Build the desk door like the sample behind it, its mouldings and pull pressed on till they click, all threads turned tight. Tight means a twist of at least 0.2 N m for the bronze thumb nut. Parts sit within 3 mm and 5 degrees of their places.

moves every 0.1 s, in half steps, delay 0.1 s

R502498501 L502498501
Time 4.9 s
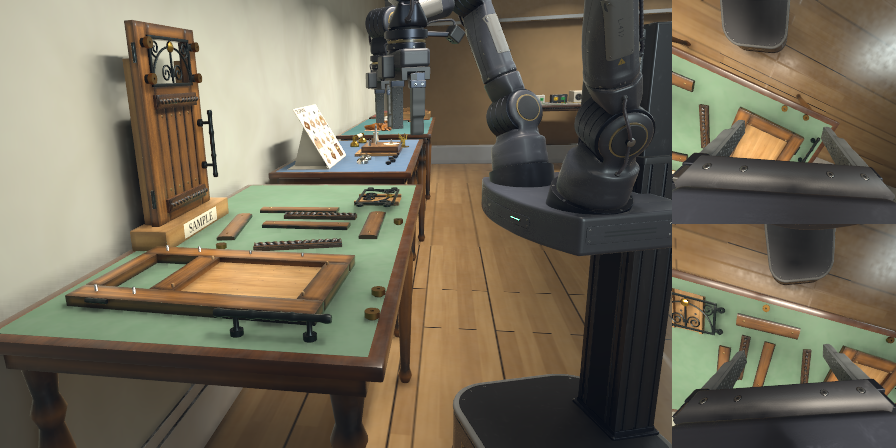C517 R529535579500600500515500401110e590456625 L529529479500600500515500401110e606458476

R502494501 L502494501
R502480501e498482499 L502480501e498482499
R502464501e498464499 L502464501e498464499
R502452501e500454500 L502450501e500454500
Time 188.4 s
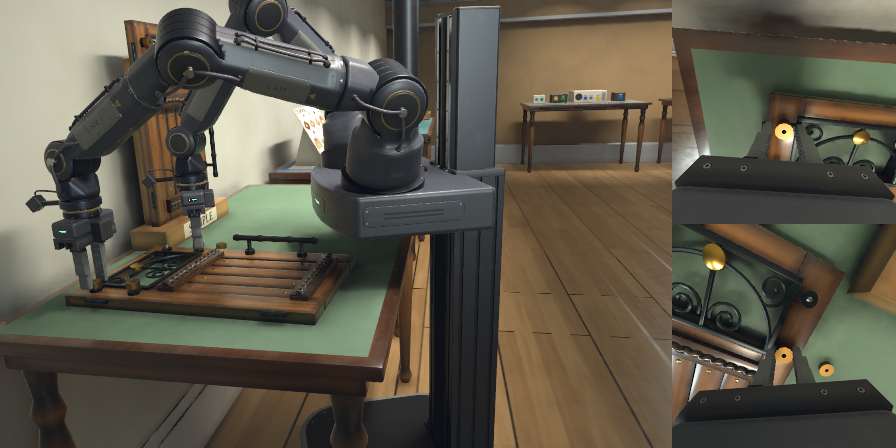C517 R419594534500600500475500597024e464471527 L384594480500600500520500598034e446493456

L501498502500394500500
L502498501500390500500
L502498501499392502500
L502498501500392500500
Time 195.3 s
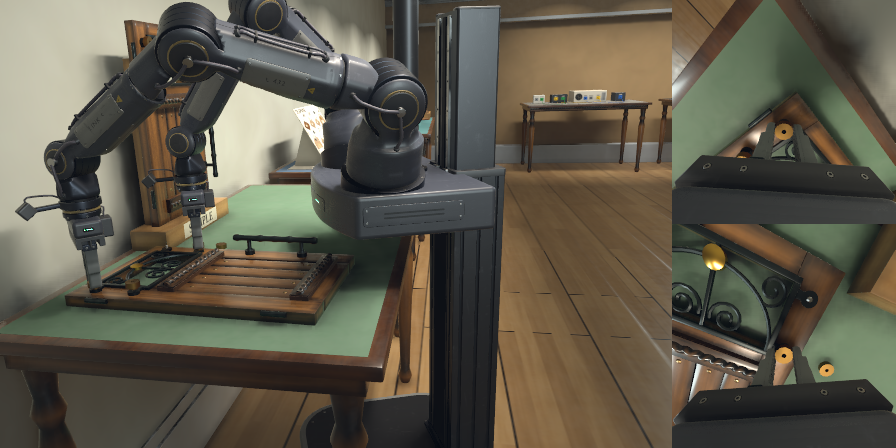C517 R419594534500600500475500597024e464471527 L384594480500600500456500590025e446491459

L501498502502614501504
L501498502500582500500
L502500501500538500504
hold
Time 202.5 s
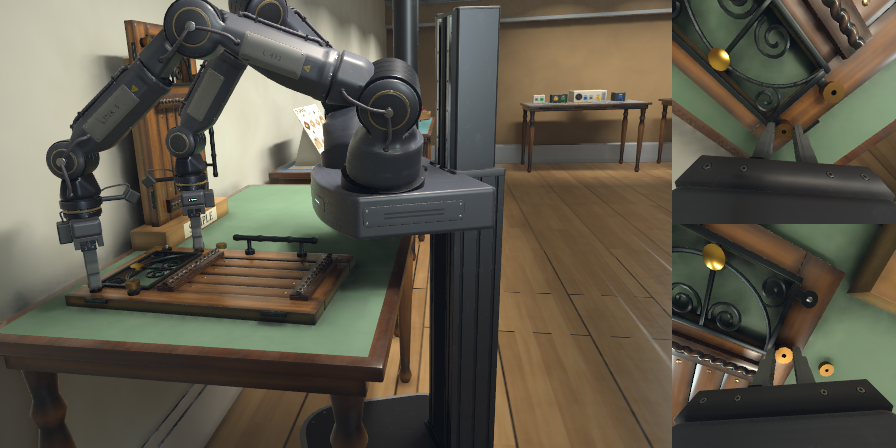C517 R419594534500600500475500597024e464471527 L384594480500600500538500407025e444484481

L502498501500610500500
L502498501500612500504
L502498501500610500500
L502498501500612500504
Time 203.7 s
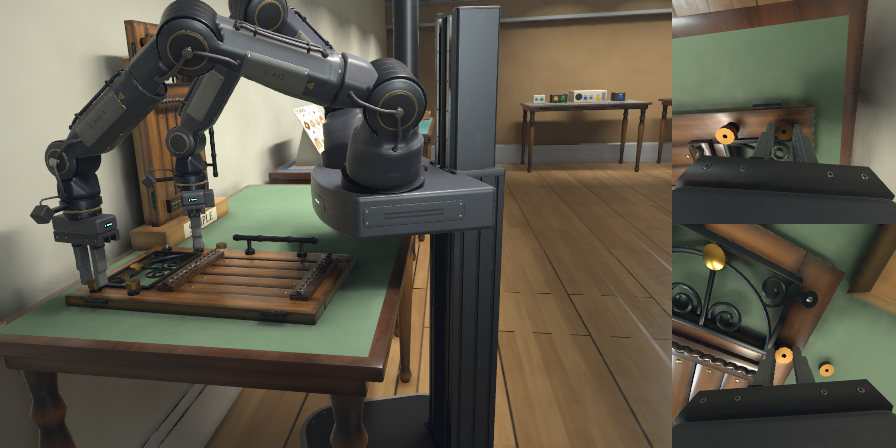C517 R419594534500600500475500597024e464471527 L384594480500600500412500548026e446489462

L502498501500612500500
L501500502500612500504
L501500502500612500504
L501500502502600501500
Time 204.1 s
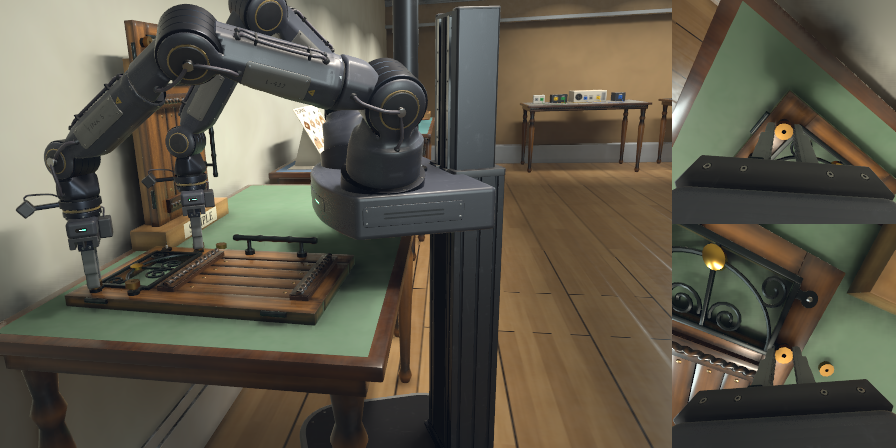C517 R419594534500600500475500597024e464471527 L384594480500600500476500597026e446492458

L501498502502560501500
L502498501500520500504
hold
hold
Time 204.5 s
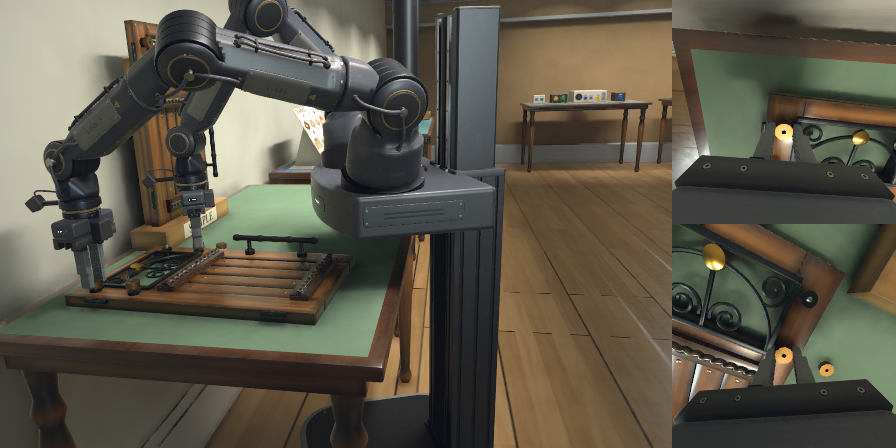C517 R419594534500600500475500597024e464471527 L384594480501600500522499597024e446494455

hold
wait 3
R502500501500528500500
R502500501500552500500e522524469
R502500501500540500500
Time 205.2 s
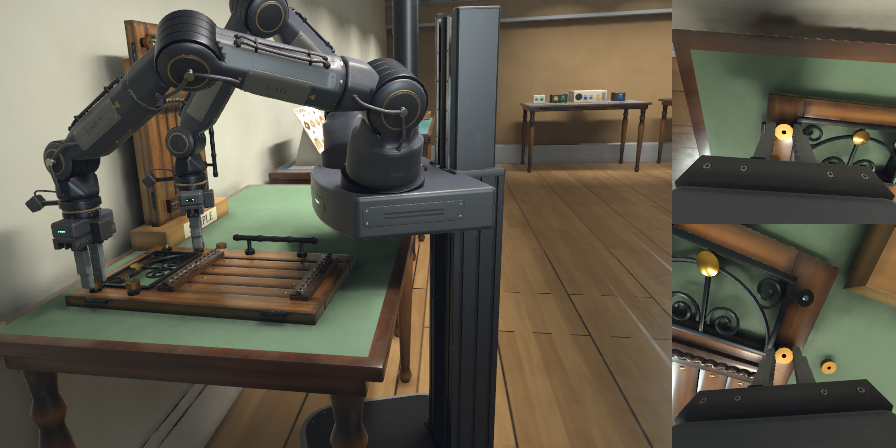C517 R419594534500600500487500599024e465471526 L384594480501600500523500597023e446494455

R502500501500518500500
hold
hold
R502500501500504500518 L502498501499502502518
hold
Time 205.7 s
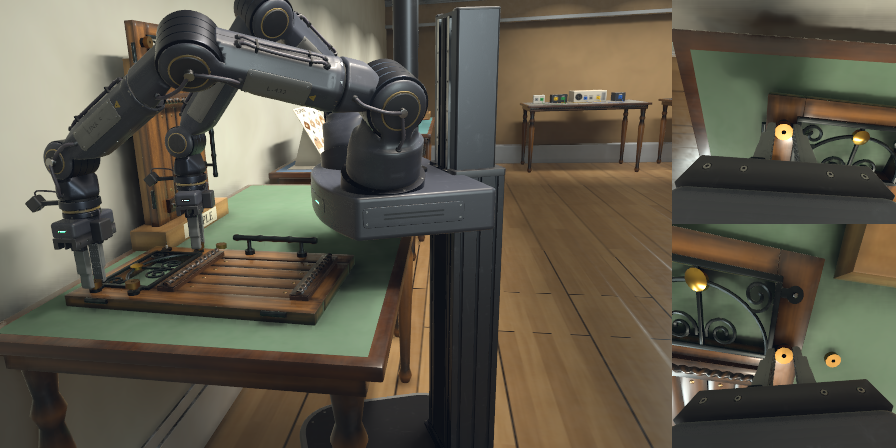C517 R419594534500600500499500600024e467474523 L384594480501600500523500597023e447494455

hold
L502498501500500500500
L501498502
hold
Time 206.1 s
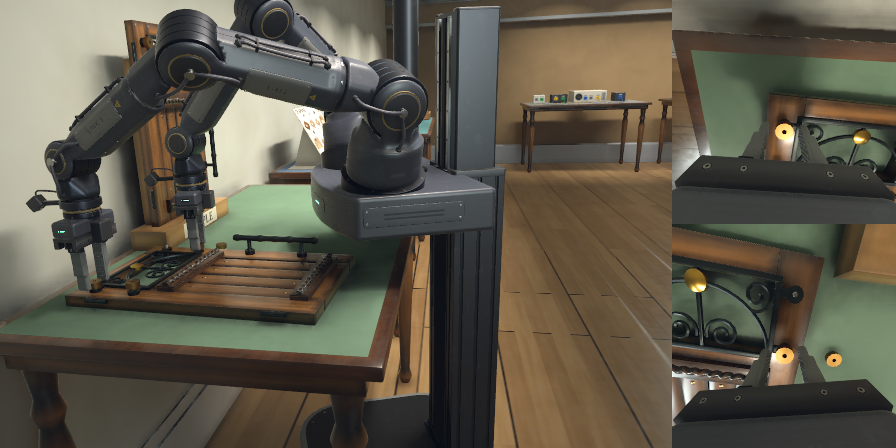C517 R419594533500600500500500600042e467474523 L384594480500600500523500597041e447494455

R501488502 L503490503
R501472502 L508474500
R505462506499486502500 L513466498500488500500
R505460510499464502500 L520470496500466500500
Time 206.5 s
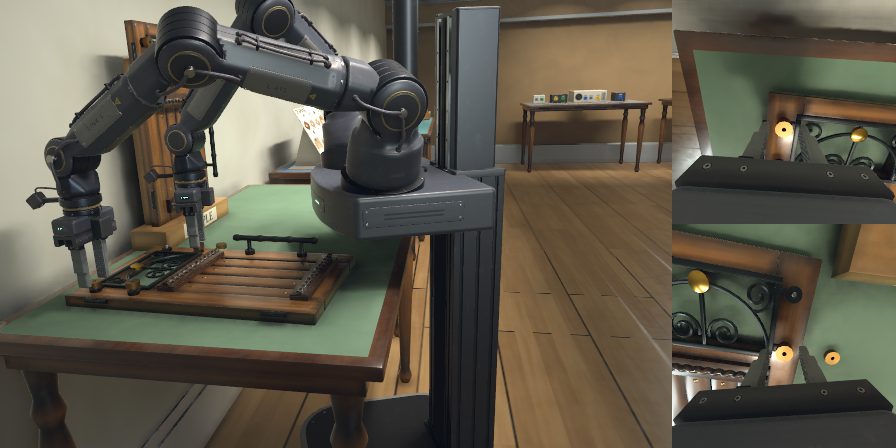C517 R419591534501600500501500600042e468473523 L385592480500600500523500597041e447492455

R506468514500442500500e499470523 L522480496500444500500
R507480517501426498500 L517488499500428500500
R507490517500418500500 L511494499500420500500
R507494519498416499500 L508496500500416500500
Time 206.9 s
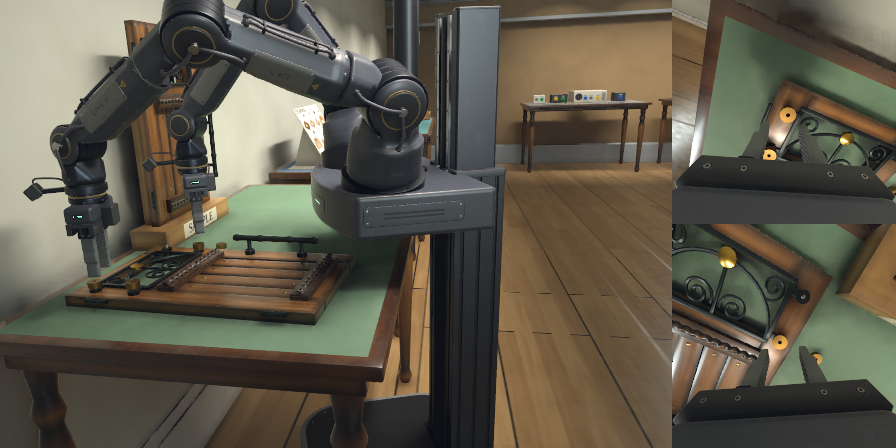C517 R420585536500600500462500593042e469465528 L389587479500600500486500599041e450485455

R509496519500416500500 L511496499500416500500
R509498517500416500500 L511494499500416500500
R509500517500414500500 L511494499500414500500
R507500519500416500500 L511496499500414500500
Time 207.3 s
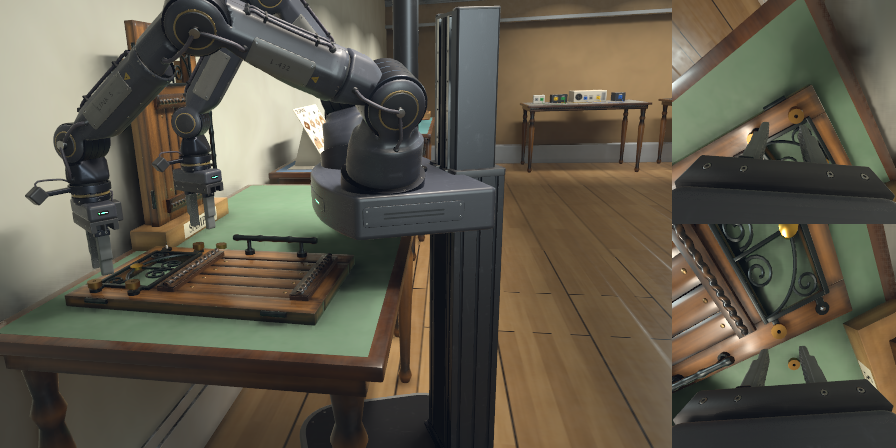C517 R422584540500600500415500552042e465460537 L390587478500600500430499571041e450481458

R507502519500414500500 L509496498500414500500
R509502517498416499500 L509496498500416500500
R509502517498416499500 L510496501501416498500
R509504517500414500500 L511496499499416498500
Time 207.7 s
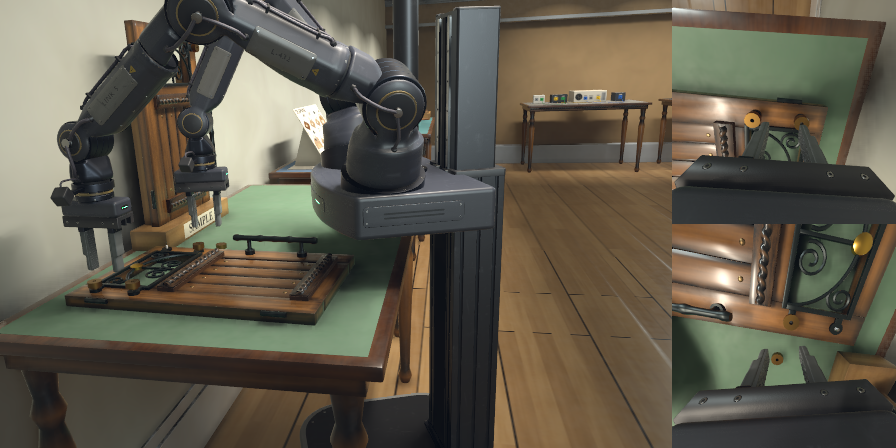C517 R423585543500600500400500492042e460457546 L392586478499600500401499516041e451477462

R509504517500416500500 L509496498498416499500
R507504517500416500500 L509496498499416502500e499486531
R507504517500416500500 L511498499500414500500
R509506517500416500500 L511498499500416500500
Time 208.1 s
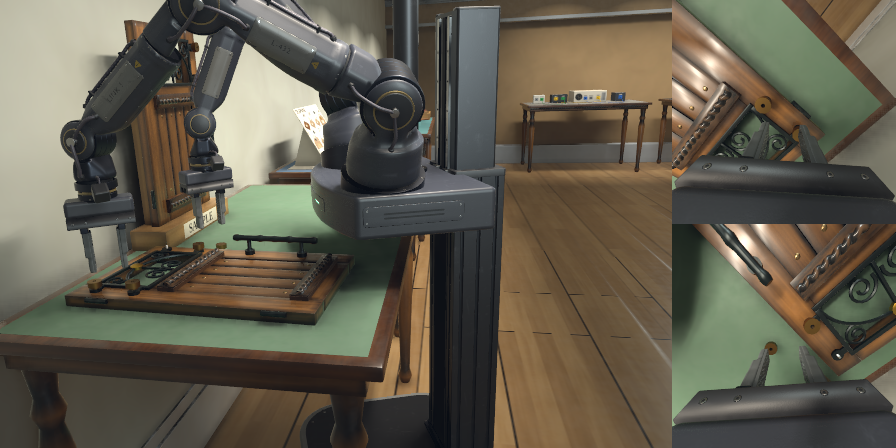C517 R424586547500600500425500434042e455455555 L394586477500600500411500454041e451474467

R507506517500416500500 L511498497500416500500
R507506517500416500500 L511496499500416500500
R509506517500418500500 L511496499500416500500
R509506517500416500500 L511496499500414500500
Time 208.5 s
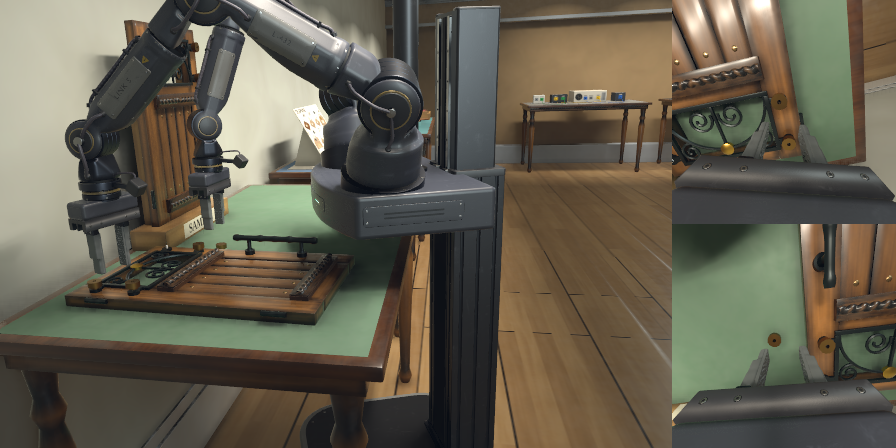C517 R426587550500600500479500402042e451455563 L396585477500600500455500411041e451471473

R506504514500426500500 L511498497500416500500
R505504512500440500500 L511498497500416500500
R504502507500462500500 L509498498500416500500
R503500503500484500500 L509498498500416500500
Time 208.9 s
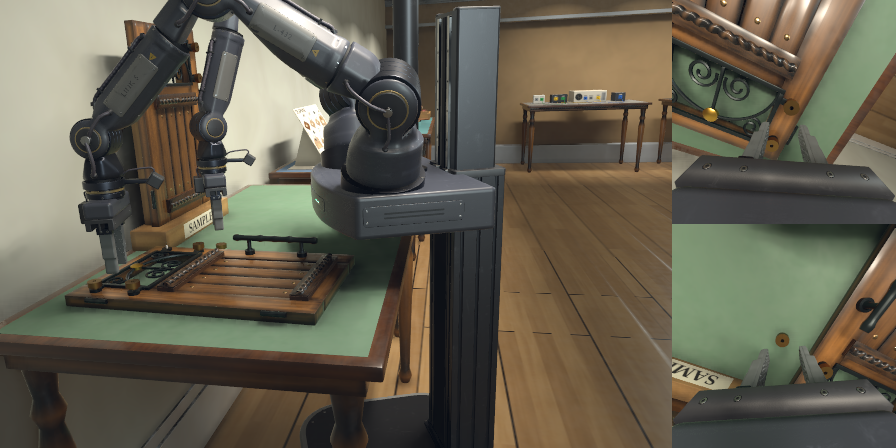C517 R427589554500600500533500406042e449456570 L397585477500600500517500402041e452469479

L511498499500414500500
L511498499500416500500
L511498497500418500500
L511498497500416500500
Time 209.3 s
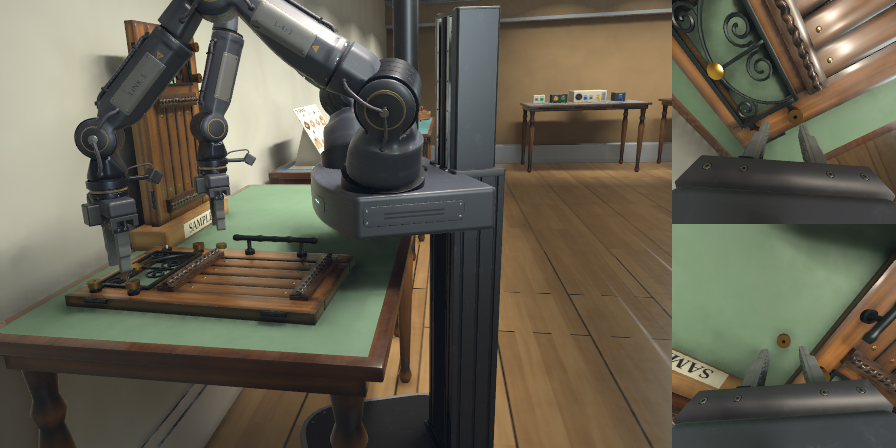C517 R427589554500600500540500408042e448456570 L399585476500600500572500431041e452469485

L511496497500416500500
L511498499500416500500
L509498498500414500500
L509498497500414500500
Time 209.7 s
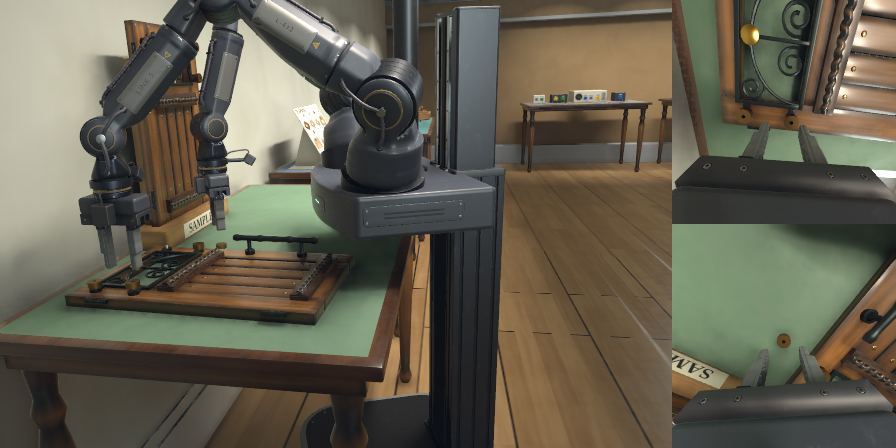C517 R427589554500600500540500408042e448456570 L401585476500600500599500486041e452469491

L511498497500416500500
L511498499500418500500e501510538
L509496498500424500500
L507498498500440500500
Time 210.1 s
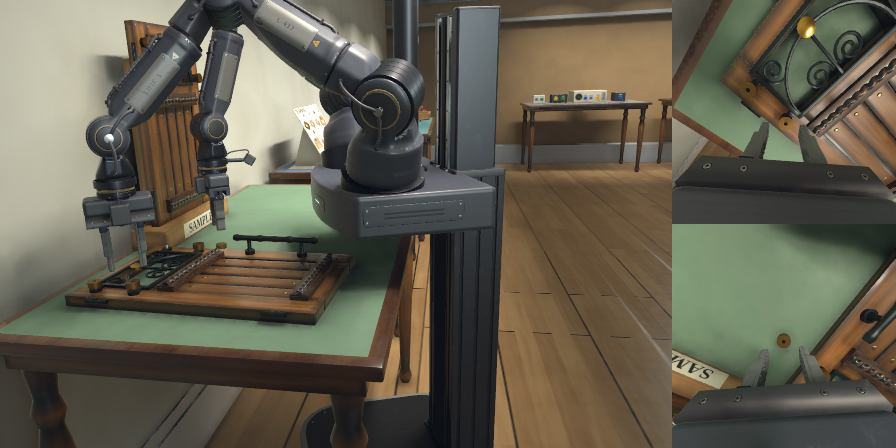C517 R427589554500600500540500408042e448456570 L403585475500600500588500548041e453470498

L507498498500462500500
hold
hold
hold
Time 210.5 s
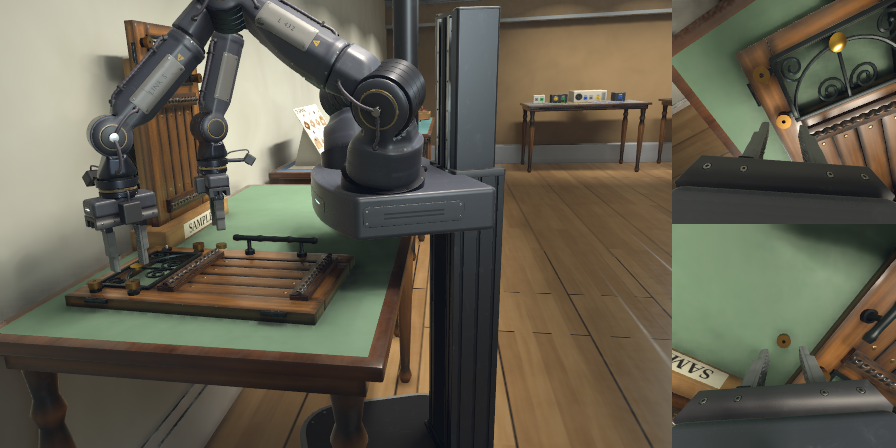C517 R427589554500600500540500408042e448456570 L404584475500600501569499572041e453471502

R504518501
R504538501
R502550501
R502548501
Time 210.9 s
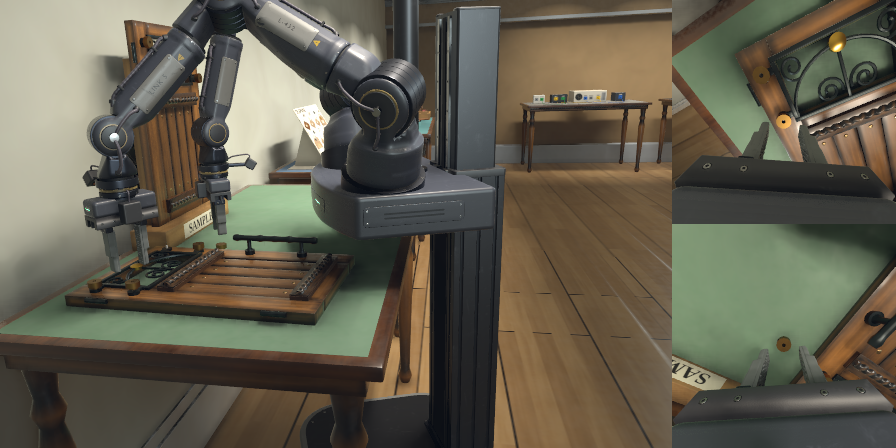C517 R427593554500600500540500408042e446459569 L404584475500600500570500572041e453471502

R502538501
R502524501 L502498501
R502512501
hold
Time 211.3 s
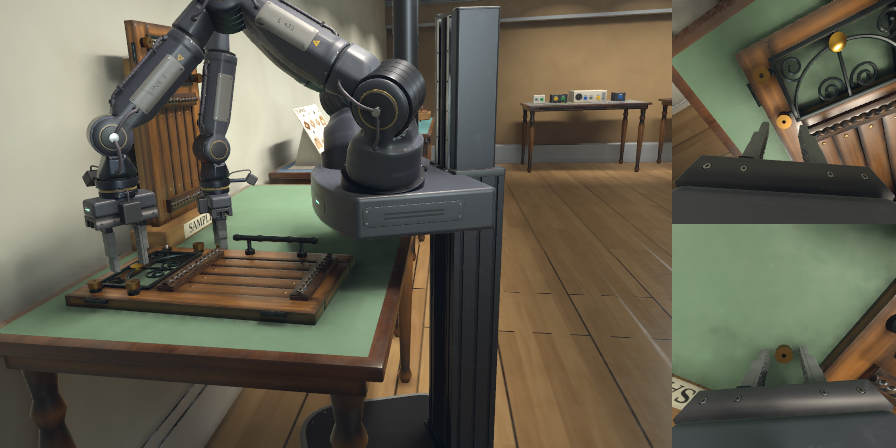C517 R427601554500600500540500408042e441466565 L404584475500600500570500572041e453470502

hold
hold
R502498501500500500493
hold
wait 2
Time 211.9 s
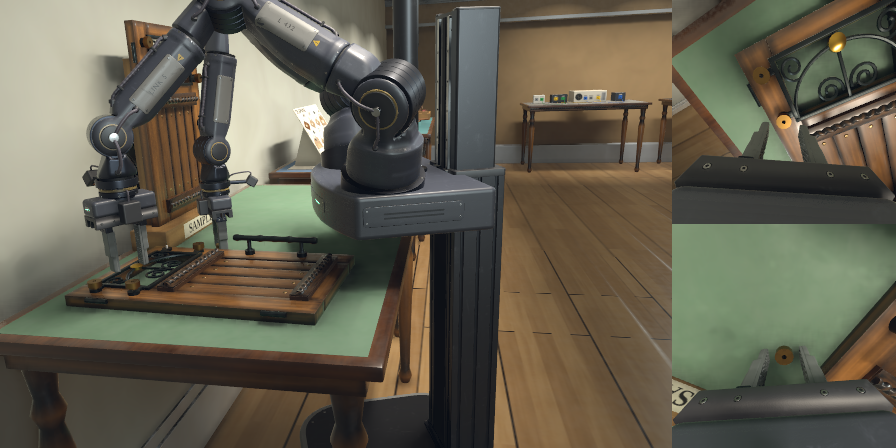C517 R427602554500600500540500408036e441467565 L404584475500600500570500572041e453471502

R502500501500500500493
hold
R502500499500500500493
R502498499
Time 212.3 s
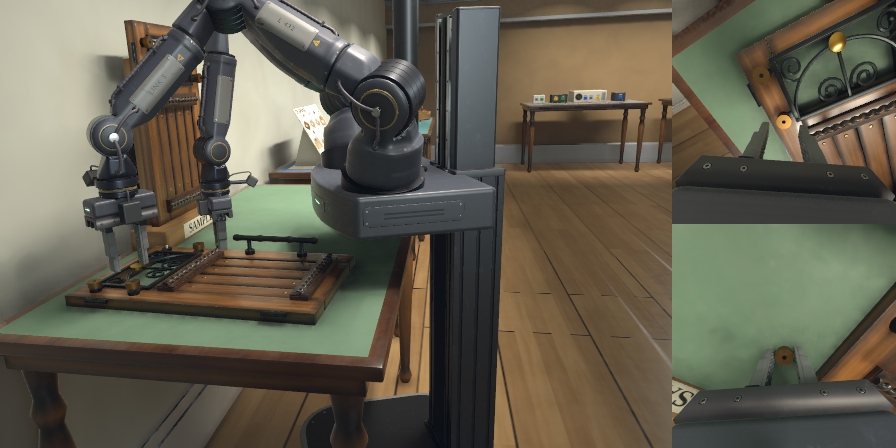C517 R427602554500600500540500408025e441467565 L404584475500600500570500572041e453471502

R502498501500500500493
hold
R500490500
R501476498
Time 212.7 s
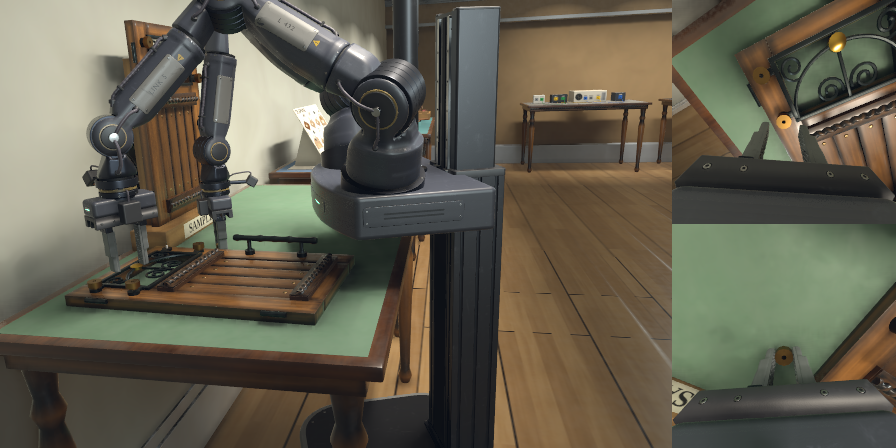C517 R427602554500600500540500408024e441467565 L404584475500600500570500572041e453471502

R497462497500492500500
R486450492500476500500
R472450483500456500500
R461460478500440500500
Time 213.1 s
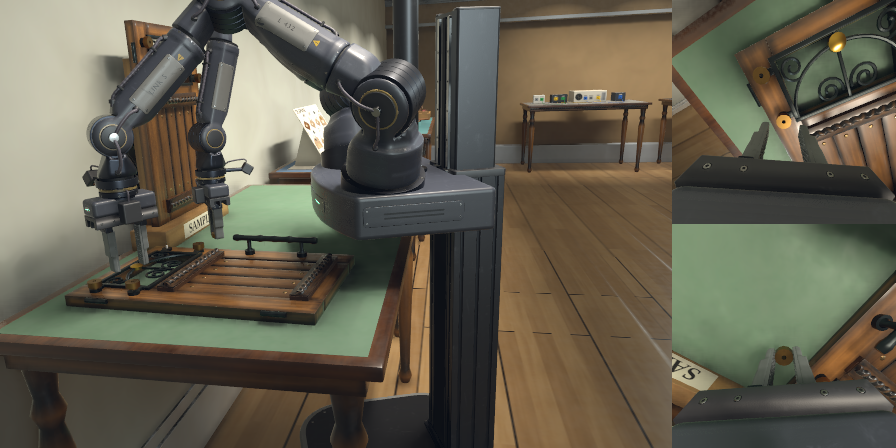C517 R425593553500600500551500414024e444461569 L404584475500600500570500572041e453471502

R452470473500428500500
R448480472500426500500
R445486469499424502500
R445492469499424502500
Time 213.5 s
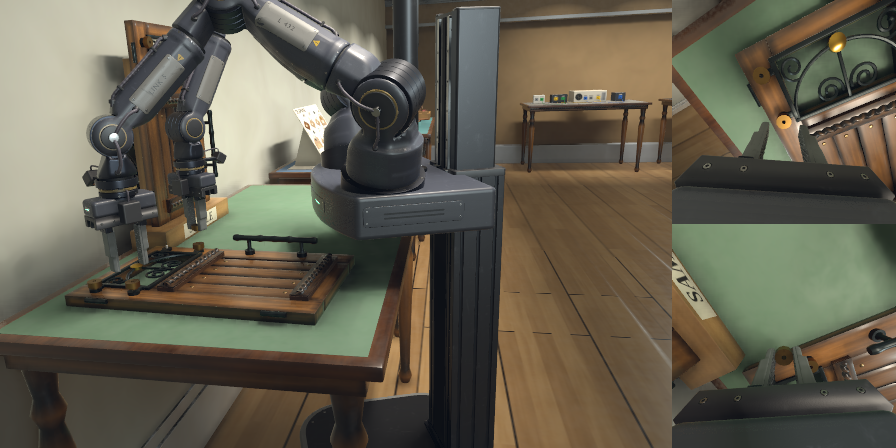C517 R414587547500600500587500451024e443461576 L404584475500600500570500572041e453471502

R447498469500426500500
R445502469498426499500
R455512476498440499500
R473526486499462502500
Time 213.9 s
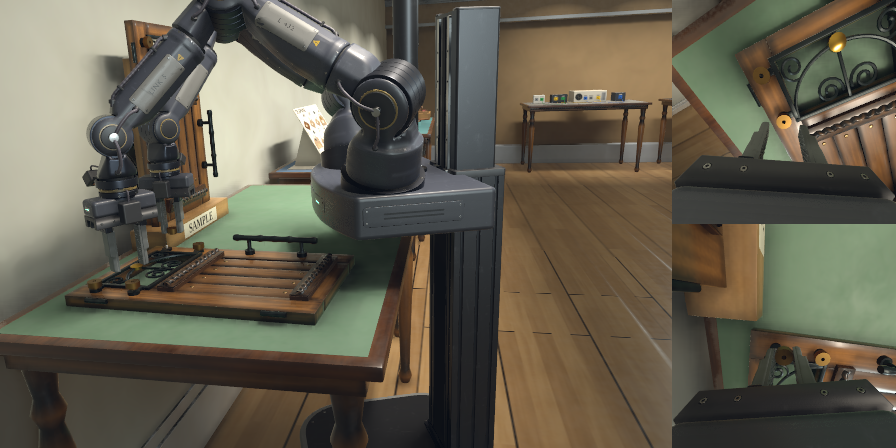C517 R402587540501600500600499504024e437469580 L404584475500600500570500572041e453470502

R490524491499482502500
R499512498
hold
R502498501500500500500
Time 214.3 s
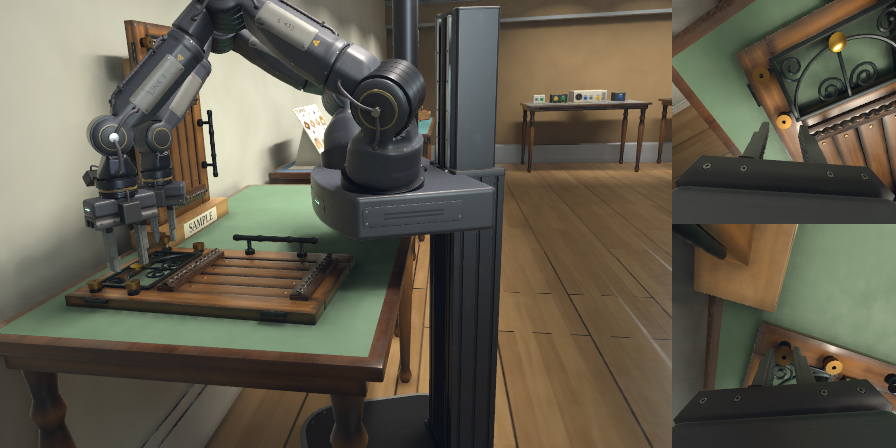C517 R399592539500600500599500516024e433475580 L404584475500600500570500572041e453470502

hold
hold
R502504501 L502524501
R502508499 L502546501
R502512501 L502546499500498500500
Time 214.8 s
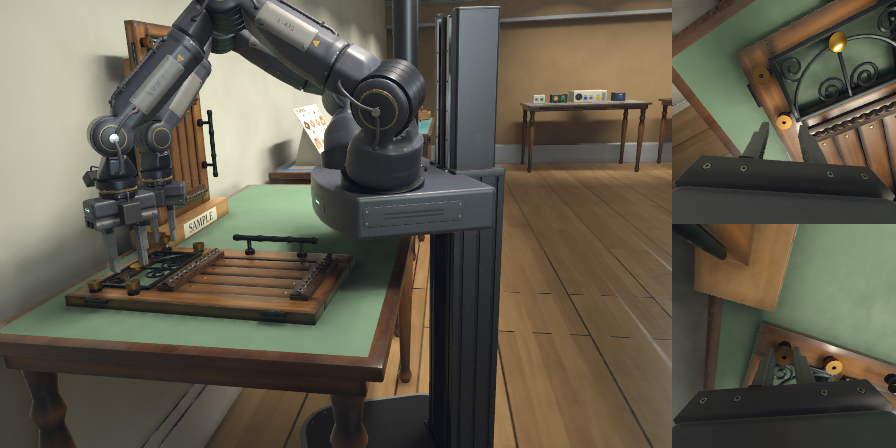C517 R399592539500600500599500516024e433475580 L404586475500600500570500572041e452472502

R502510501 L502530501
R502506501 L502516501
hold
hold
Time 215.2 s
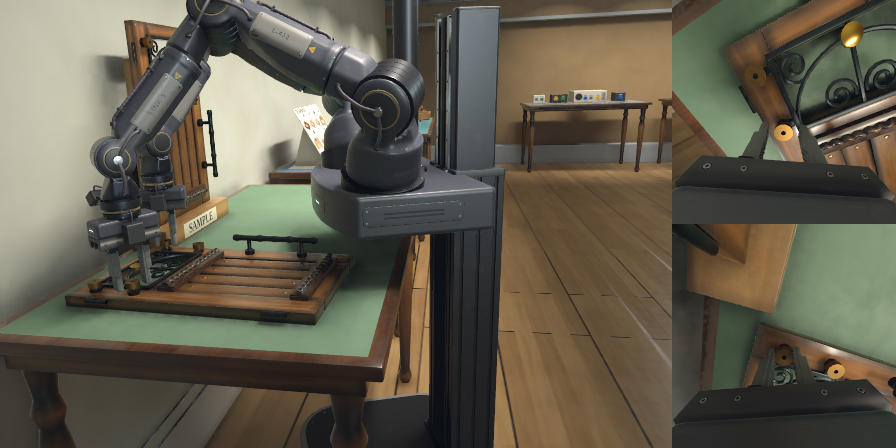C517 R399594539500600500599500516024e432476579 L404594475500600500569500572041e449476501

L502498501
L502498501500500500493
hold
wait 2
L502498499500500500493
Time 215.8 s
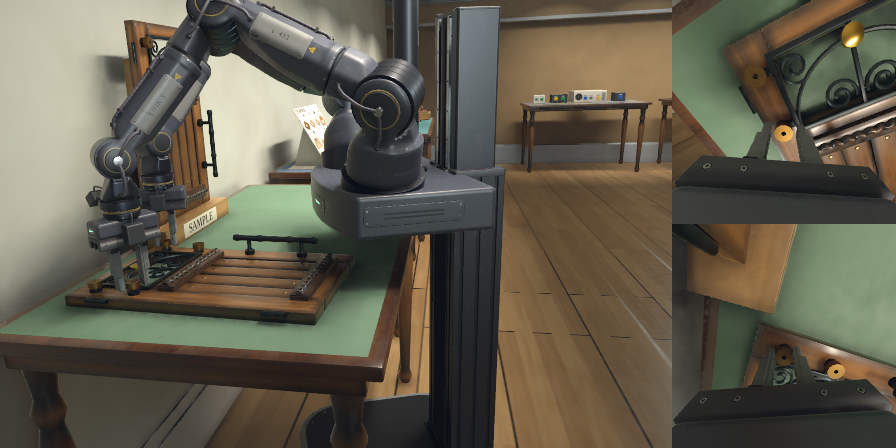C517 R399594539500600500599500516024e432476579 L404594475500600500569500572034e449477501

hold
L502498501500500500493
hold
L502500501
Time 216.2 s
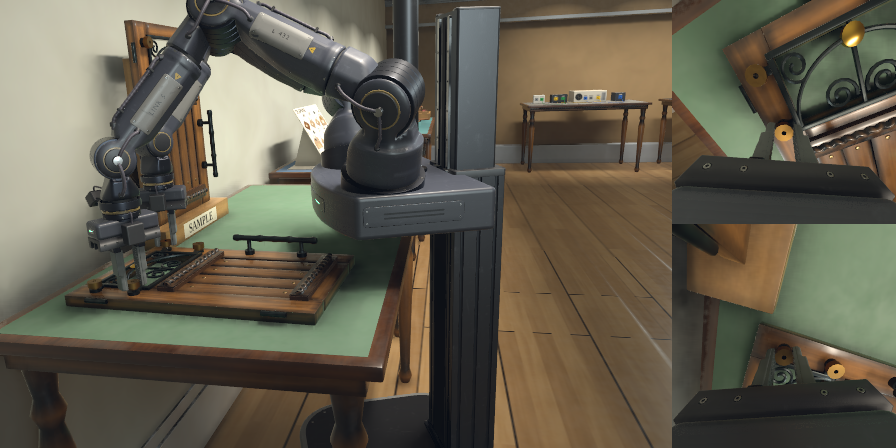C517 R399594539500600500599500516024e432476579 L404594475500600500569500572025e449477501

L502500501499500502493
R501502498499508502500 L502502501499508502500
R501502498499546502500 L502502501500546500500
R500502500500588500500 L502502501500588500500
R500500500500606500500 L502502501500608500500
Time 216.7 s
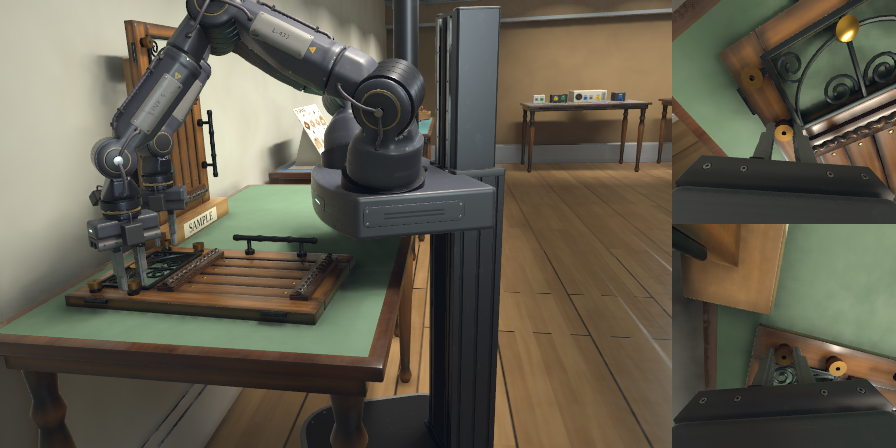C517 R399594539500600500600500502024e433476578 L404594475500600500578500562024e449476499

R500500500500612500500 L502502501500614500500
R500500500500614500500 L502502501500614500500
R500500500502614501500 L502502501500614500500
R500500500502614501500 L502502501500614500500
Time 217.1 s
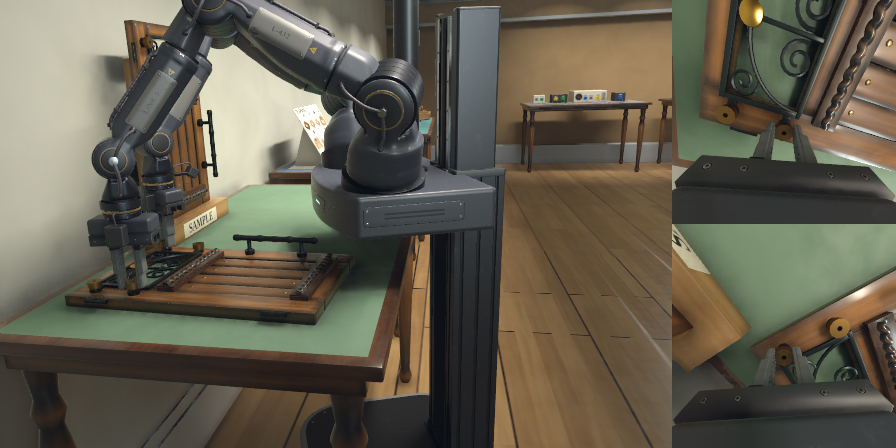C517 R399594539500600500571500430023e436473570 L404594475500600500599500487024e450473491

R500500500500614500500 L502502501500614500500
R500500500500614500500 L502502501501616498500
R502500501500614500500 L502502501501614498500
R502500501500614500500 L502502501500614500500
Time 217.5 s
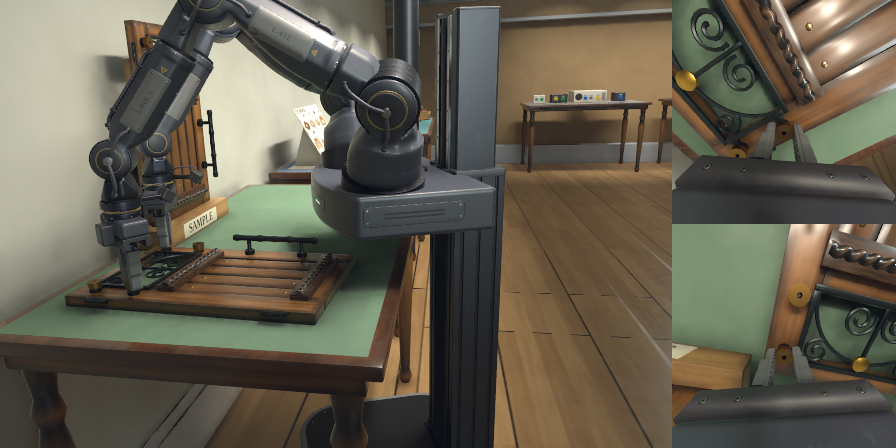C517 R399594539500600500496500400023e439471561 L404594475500600500557500418024e450472481

R502500501502610501500 L502502501500612500500
R502500501502612501500 L501502502500614500500
R502500501500612500500 L501502502502614501500
R502500501500610500500 L501502502502612501500
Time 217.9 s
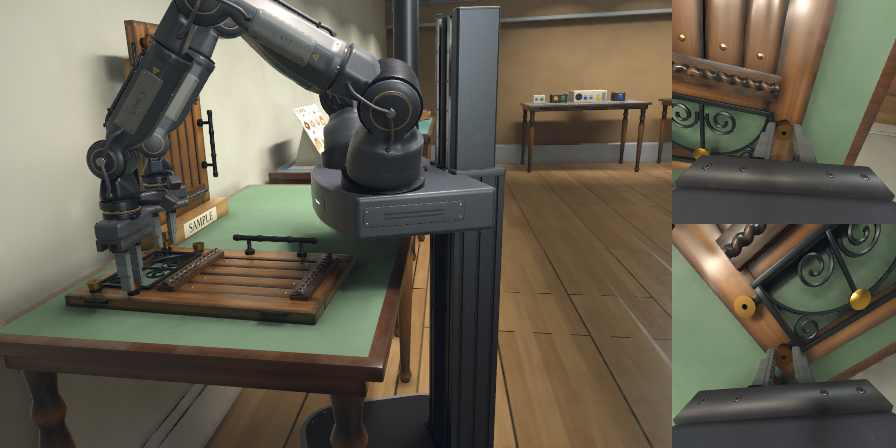C517 R399594539500600500422500437023e443471552 L404594475500600500477500403024e451472472

R502500501502610501500 L501502502500614500500
R502500501502612501500 L501502502500614500500
R502500501500610500500 L501502502500612500500
R502500501500612500500 L501500502502614501500
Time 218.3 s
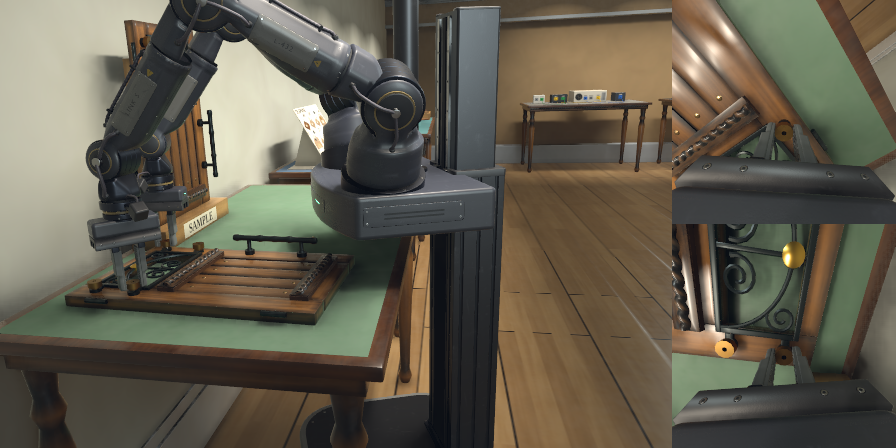C517 R399594539500600500401500514023e447473544 L404594475500600499413500451024e452474463

R502500501500610500500 L501500502502612501500
R502500501500612500500 L501500502500614500500
R502500501500604500500 L501500502500606500500
R502500501500566500500 L501500502500566500500
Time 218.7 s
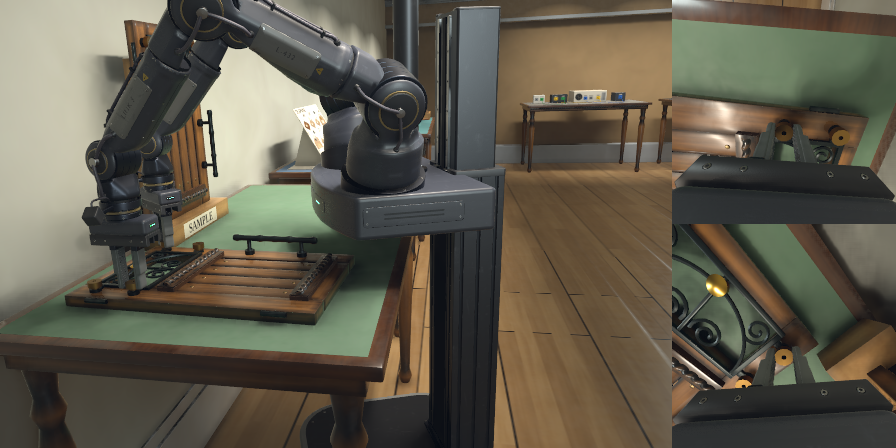C517 R399594539500600500444500583023e451476535 L404594475500600500405500532024e453477455

L501500502500524500500
hold
hold
R502500501500500500511 L501500502500500500510
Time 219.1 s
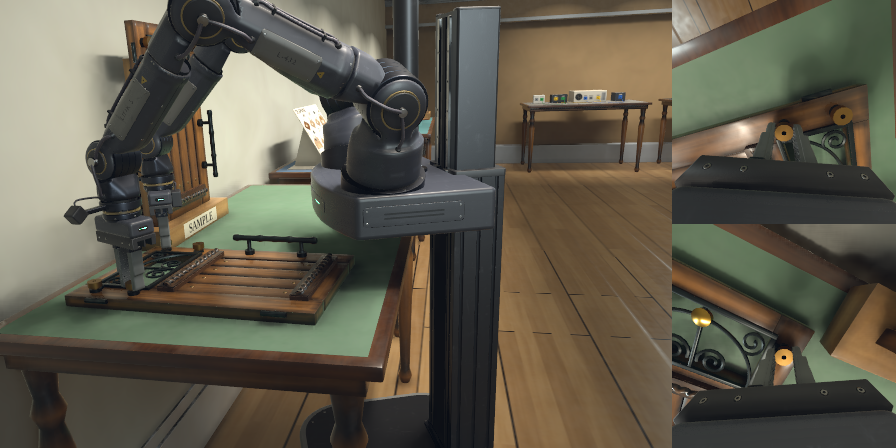C517 R399594539500600500470500595023e452478533 L404594475500600500419500559024e454479453

hold
hold
hold
hold
hold
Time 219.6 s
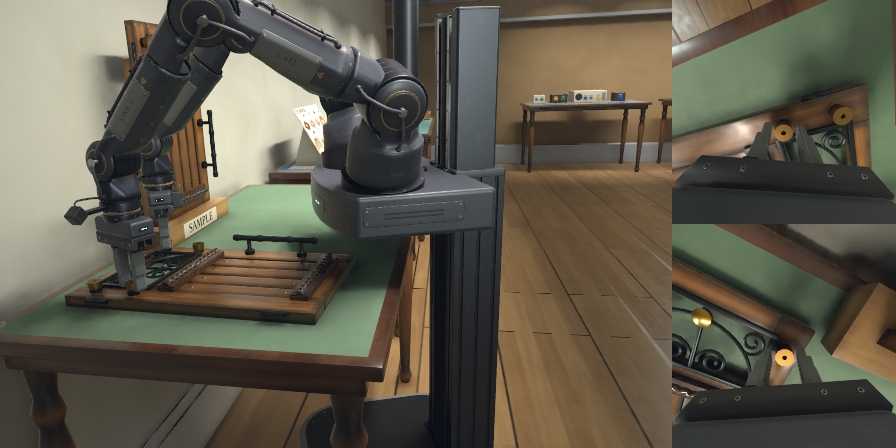C517 R399594538500600500470500596034e452478533 L404594475500600500419500559034e454479453

R501498502
R501496502
R501496502500492500500 L502496501500492500500
R501498502500456500500 L502496501500456500500
R502498501500418500500 L502498501500416500500
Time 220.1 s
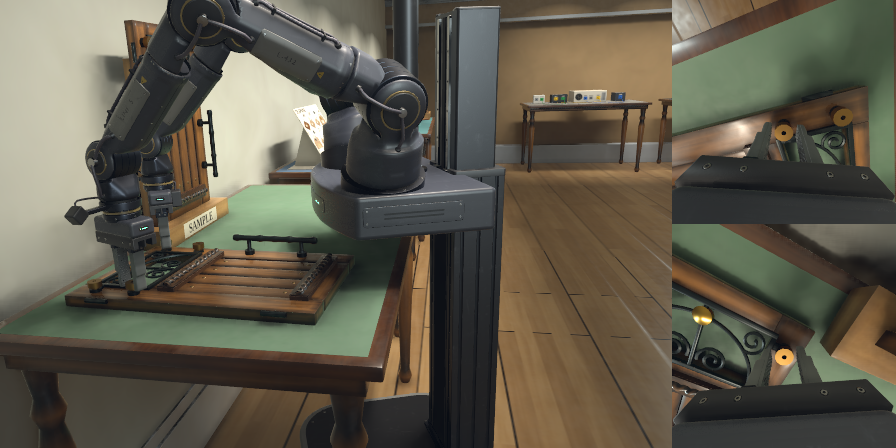C517 R399594539500600500465500594034e452477533 L404594475500600500416500554034e454479453

R501498502500398500500 L501498502500396500500
R502498501500392500500 L502498501500394500500e492486539
R501498502500394500500 L502498501500396500500
R501498502500396500500 L502498501500396500500
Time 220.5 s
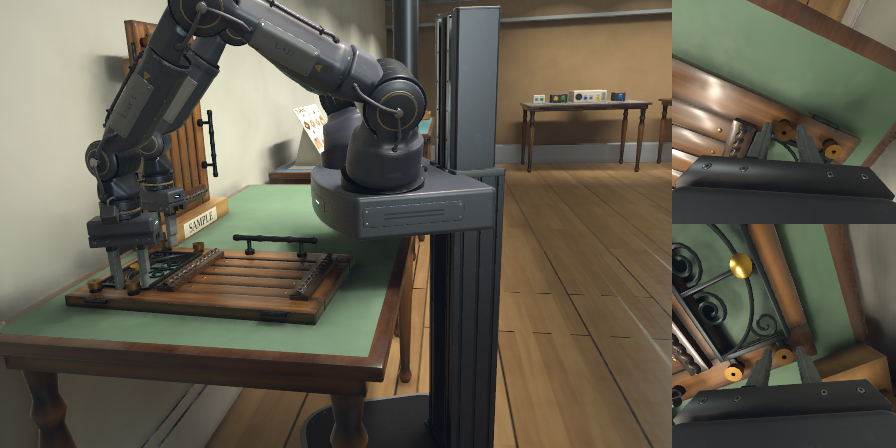C517 R399594539500600500410500544034e449474539 L404594475500600500402500482034e453476459

R502500501498394499500 L502498501500394500500
R502500501498396499500 L502498501500394500500
R501498502500396500500 L501498502500396500500
R502498501500396500500 L501498502500396500500
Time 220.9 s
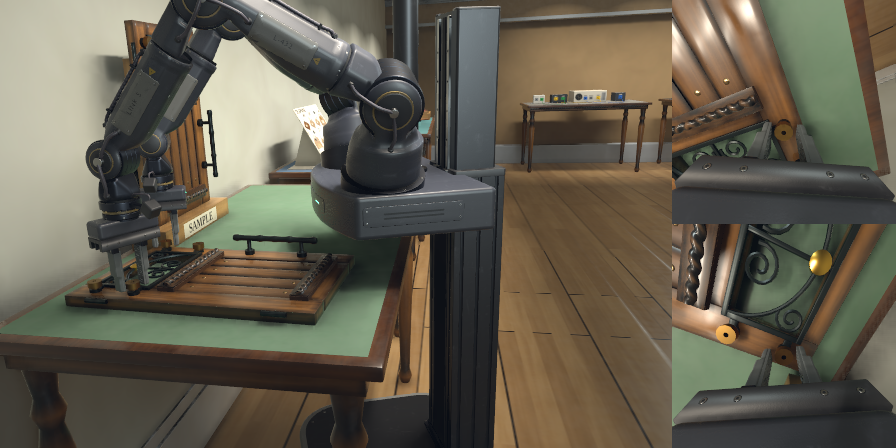C517 R399594539500600500405500468034e445472547 L404594475500600500444500417034e452473467

R502498501500398500500 L502500501500396500500
R500498500500396500500 L502500501500396500500
R502498501500394500500 L502498501500396500500
R502500501500396500500 L502498501500396500500
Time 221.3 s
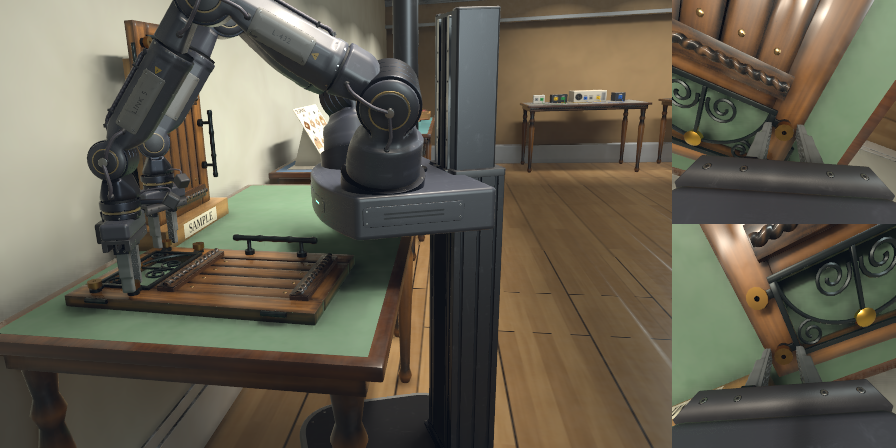C517 R399594539500600500456500410034e442471555 L404594475500600500518500402034e451472475

R502500501500396500500 L502498501500396500500
R502498501500396500500 L502498501500396500500
R502498501500394500500 L502498501500394500500
R502498501500394500500 L504500501500394500500
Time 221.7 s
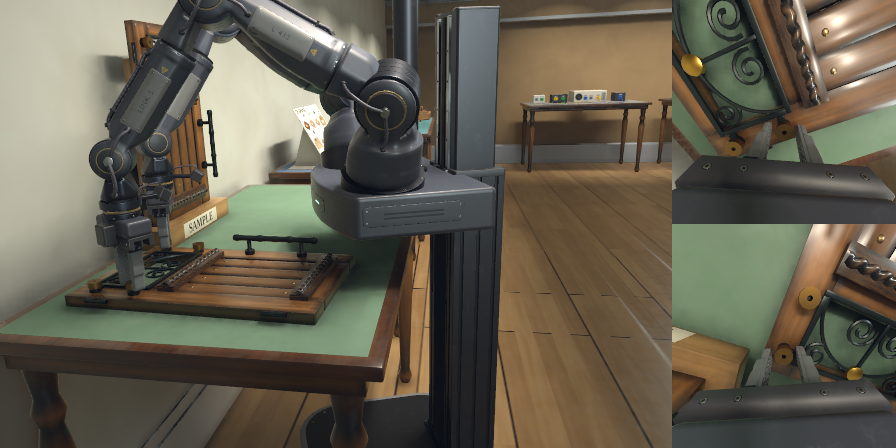C517 R399594539499600500532500405034e438471563 L404594475500600500582500443034e450472484

R502498501500396500500 L502498501500396500500
R502498501500402500500 L502498501500402500500
R502500501500438500500 L502498501500438500500
L502498501500478500500
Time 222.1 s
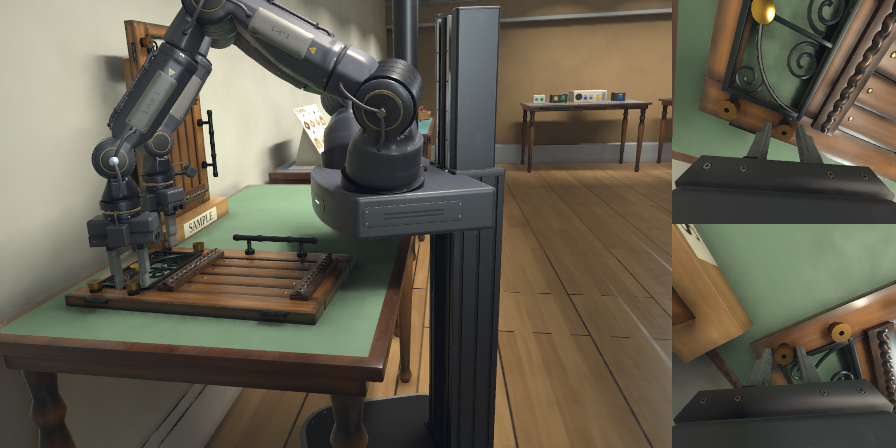C517 R399594539500600500587500451034e435473571 L404594475500600500599500512034e450473492

hold
R502498501
R502498501500500500493 L502500501500500500493
hold
hold
